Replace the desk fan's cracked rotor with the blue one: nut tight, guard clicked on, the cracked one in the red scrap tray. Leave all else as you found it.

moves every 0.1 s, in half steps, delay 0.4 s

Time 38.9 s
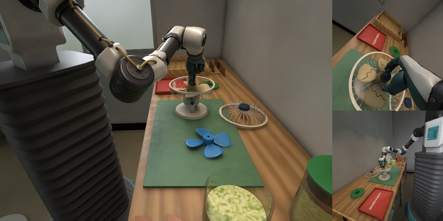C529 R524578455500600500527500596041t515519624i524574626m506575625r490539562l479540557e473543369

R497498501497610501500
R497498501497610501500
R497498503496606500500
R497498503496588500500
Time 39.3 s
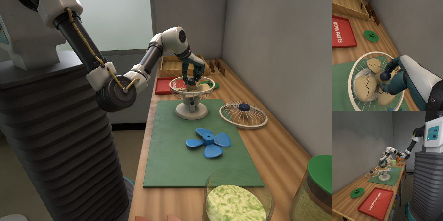C529 R524578455500600501585500553041t515519624i524575626m506575625r490540565l478539559e456560384

R497498503497568501500
R497498501497548501500
R497498501497530501500
R496496500500514500500
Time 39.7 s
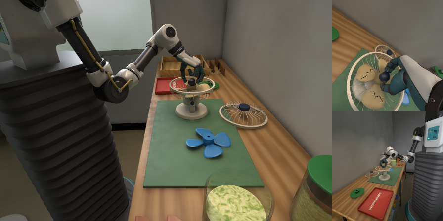C529 R524578455500600501597500478041t515519624i524575626m506575625r490540566l478539559e446564412

R496496500500504500500
hold
hold
Rt500505500i500494500m500495500
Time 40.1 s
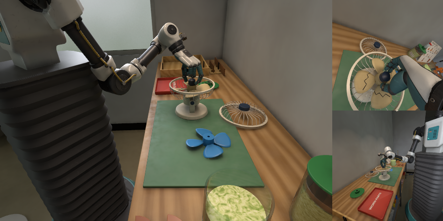C529 R524578455500600500582500443041t515519624i524575626m506575625r490540566l478539559e447562422

R497498501500498500500
Rt500505500i500494500m500495500
R498496499500498500500t500504500i500494500m500495500
Rt500504500i500499500m500495500
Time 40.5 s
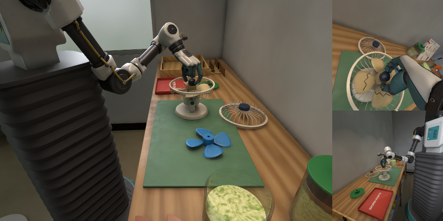C529 R524578455500600500581500441040t515519624i524574626m506575625r490540566l478539559e447562423

R497496501500498500500t499500500m500495500
R497496501500496500500m500494500
R497498501500492500500t500506499i500494499m500498499
R497498501500478500500t501511497i499492498m500496497r500500497l501500498
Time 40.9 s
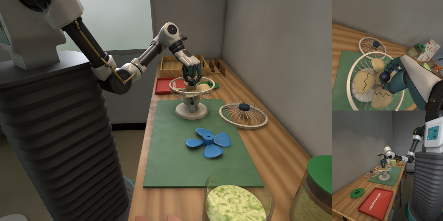C529 R524578455500600500582500442028t515525625i524568626m506568626r490540566l478539559e447562422

R497498501500458500500m500497498
R498496499501430498500t501511497m500495498r500500497l501501497
R498496499501406498500r500500497
R498496499500394500500t501510498l501500498
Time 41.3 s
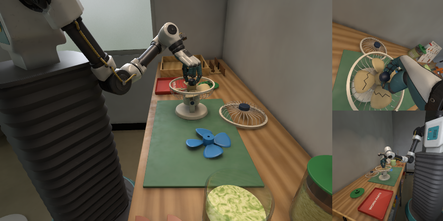C529 R524578455500600500584500446026t515525625i524567626m506565626r490540566l478539559e447562422

R497496501500392500500t501511498r500500497l500500498
R497496501502392501500t500512497i499492498l500500498
R497496503502394501500t500514497i499491498m500493498r500501497l500500498
R495496502502396501500l500501498
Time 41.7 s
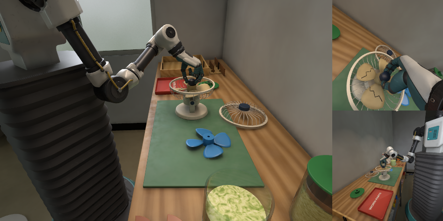C529 R524578455500600500600500498025t515526624i524567625m506565625r490540562l479540556e446565409

R495496502502398501500r500501498l500501498
R496498500501400503500t502513497r500501498l500501498
R496498500501404503500
R496498500500406500500
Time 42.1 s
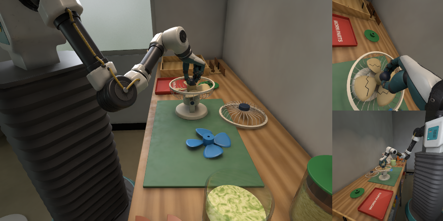C529 R525578455500600499573500569025t515527624i524567626m506566625r490540559l479540553e459558382

R496498500500406500500m499492497r499502499
R496498500501408503500
R496498500501418503500
R494496499499432502500t504514496l500501500
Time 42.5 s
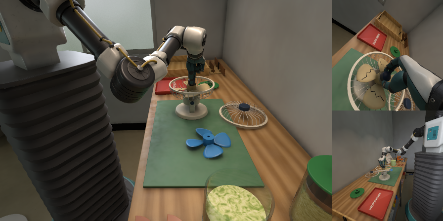C529 R525578455501600499509500600024t514527624i524567626m507566626r490541556l478541551e474542369

R495496497499448502500
R495496497499466502500
R495496497497484501500
hold
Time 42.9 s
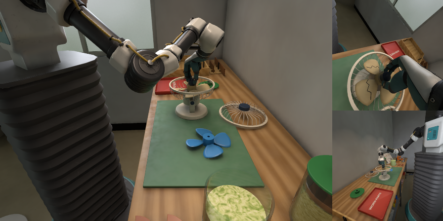C529 R525578456501600501450500586024t514527624i524566626m505565625r490543556l478541551e480542382

hold
R496496498500500500500
hold
R496496498
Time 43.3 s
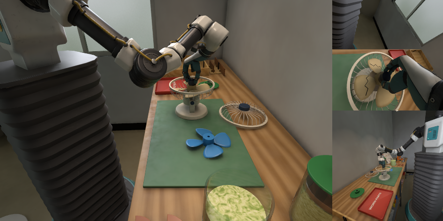C529 R525578456501600501432500574024t515526624i524566626m505565625r489543556l478542551e482542391

hold
Rt501511497i499494498m500496498
R495496497497504501500t500504499i500498499m500498499
R494498495497508503500t500499500i500501500m500501500
R495496496497524503500t501497500i500503500m500503500
R495496496497544501500t501495500i500505500m500505500
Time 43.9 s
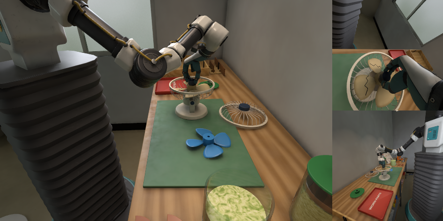C529 R525578456501600501432500573024t515526624i524566626m505565625r489543556l478542551e482542391

R497498497500572500500t501493500i500507500m500509500r500498504l501498503
R499498497500592500500t500496500m501507500r500499504l501497504
R498498499500600500500t500499500m501503500r500498507l500499503
R497496501500598500500r500500504l501498503
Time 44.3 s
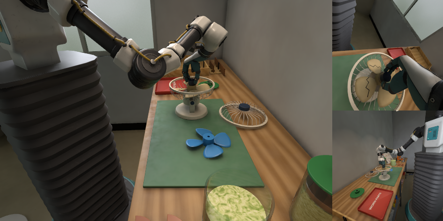C529 R524578456500600500441500581030t515523624i524568625m505568625r489543556l478542551e482542389

R497498503501596498500r500500504l501498503
R498498504501598498500r500500502l501499503
R498498504500600500500r500500502
R499498502500602500500r500500502l500500501
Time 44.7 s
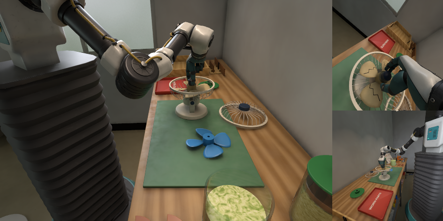C529 R524578455500600499502501600041t515519624i524574625m506575625r490541562l478540555e477541372

R499498502498606499500l500500501
R499498502498610499500r500499501
R497500501497610501500l501501501
R497500501497610501500
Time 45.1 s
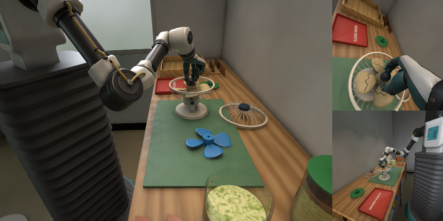C529 R524578455500600501566500575040t515519624i524575625m506574625r490541565l479539558e465551373

R497500503497604501500
R495498502497588501500
R495498502497568503500
R497498503497548503500
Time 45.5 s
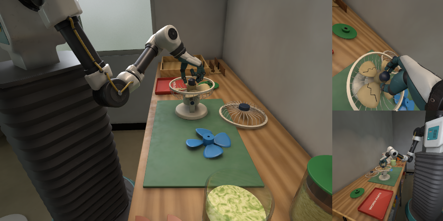C529 R524578455500600502600500506040t515519624i524575625m506574625r490540566l479539559e449564399

R497498503497532501500
hold
R496496500500504500500
hold
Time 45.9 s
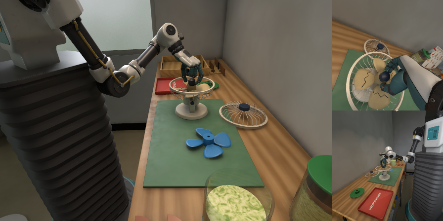C529 R524578455500600501586500450040t515519624i524575625m506574625r490540566l479539559e446563419

hold
Rt500503500i500496500m500496500
R498498499500498500500t500505500i500495500m500495500
Ri500495500m500495500
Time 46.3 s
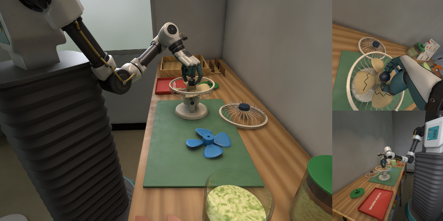C529 R524578455500600500581500441040t515519624i524575625m506574625r490540566l479539559e447562422

Rt500504500i500495500m500495500
R497496501500498500500t500503500i500495500m500495500
Rt500504500i500495500m500495500
R497496501500496500500t500499500i500500499m500495500
R497498501500492500500t500502499i500497499m500499499
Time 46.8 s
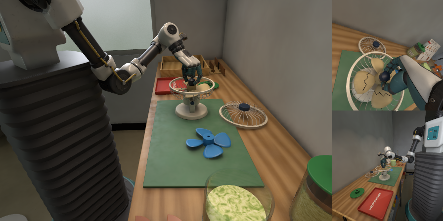C529 R524578455500600500581500442032t515523624i524570625m506570625r490540566l479539559e447562422

R497498501500478500500t500508498i499494498m500497498r500500498l500500499
R497496501500458500500t501513497i499492499m500496498r500500497l500500497
R497496501500430500500t500510498i499494499
R498496499501406498500r500500497l501500497
